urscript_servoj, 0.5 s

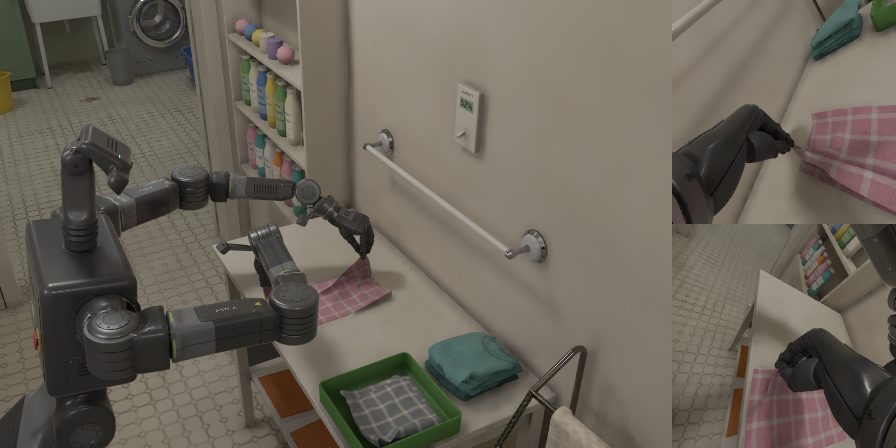R joints 93 8 -91 90 73 -52 20, 466 155 811, -2 1 -100, 39 92 0, 0, tips 14 52 119, 22 55 125, 4 53 124, -12 50 121, -28 53 109. L joints 93 28 -91 52 113 -36 -39, 740 145 825, 24 -12 -96, -64 72 -25, 0, tips 13 -48 124, 22 -51 126, 4 -47 126, -12 -47 122, -27 -49 109. Torso joints 185. Base. Camera 1 -1249 1841, 37 78 -50, 90 -44 -2
servoj([1.6267, 0.1323, -1.5969, 1.5705, 1.2793, -0.9077, 0.3454]) # right
rq_move(255) # right
set_thumb([0.014, 0.052, 0.119]) # right
set_index([0.022, 0.055, 0.125]) # right
set_middle([0.004, 0.053, 0.124]) # right
set_ring([-0.012, 0.050, 0.121]) # right
set_little([-0.028, 0.053, 0.109]) # right
servoj([1.6312, 0.4867, -1.5961, 0.9095, 1.9765, -0.6284, -0.6815]) # left
rq_move(255) # left
set_thumb([0.013, -0.048, 0.124]) # left
set_index([0.022, -0.051, 0.126]) # left
set_middle([0.004, -0.047, 0.126]) # left
set_ring([-0.012, -0.047, 0.122]) # left
set_little([-0.027, -0.049, 0.109]) # left
set_torso([0.185])
set_base([0.000, 0.000, 0.0000])

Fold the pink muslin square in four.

servoj([1.6670, 0.1955, -1.5639, 1.6576, 1.3196, -0.9508, 0.3719]) # right
set_thumb([0.019, 0.067, 0.111]) # right
set_index([0.020, 0.040, 0.118]) # right
set_middle([0.004, 0.048, 0.122]) # right
set_ring([-0.012, 0.050, 0.122]) # right
servoj([1.6798, 0.4699, -1.6537, 0.9266, 2.0005, -0.5828, -0.6468]) # left
set_thumb([0.019, -0.079, 0.109]) # left
set_index([0.019, -0.031, 0.117]) # left
set_middle([0.005, -0.038, 0.121]) # left
set_base([0.000, 0.000, 0.0001])
